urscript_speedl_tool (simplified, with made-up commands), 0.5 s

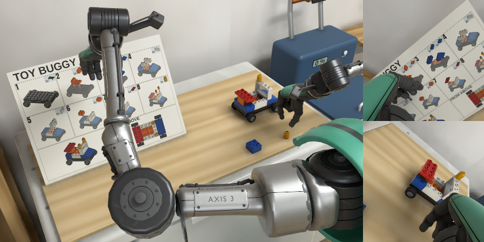R 282 685 888, -2 100 0, -49 -1 87, 13, tips 15 27 124, 15 67 126, 6 43 73, -10 40 66, -21 39 59. L -173 475 757, 0 100 0, 47 0 -88, 96, tips 15 12 123, 21 -106 124, 4 -106 125, -13 -107 122, -28 -104 102. Base. Camera 759, -2 61 79, 100 3 0

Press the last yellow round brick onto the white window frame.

right: speedl(in_tool([0.003, -0.015, 0.032, 0.00, 0.00, 0.00]), a=5)
right: rq_move(221)
right: set_thumb([0.000, 0.000, 0.000])
right: set_index([0.000, 0.000, 0.000])
right: set_middle([0.000, 0.001, 0.002])
right: set_ring([0.000, 0.000, 0.000])
right: set_little([0.000, 0.000, 0.000])
left: speedl(in_tool([0.000, 0.000, 0.000, 0.00, 0.00, 0.00]), a=5)
left: rq_move(0)
left: set_thumb([0.000, 0.000, 0.000])
left: set_index([0.000, 0.000, 0.000])
left: set_middle([0.000, 0.000, 0.000])
left: set_ring([0.000, 0.000, 0.000])
left: set_little([0.000, 0.000, 0.000])
set_base([0.000, 0.000, 0.000])
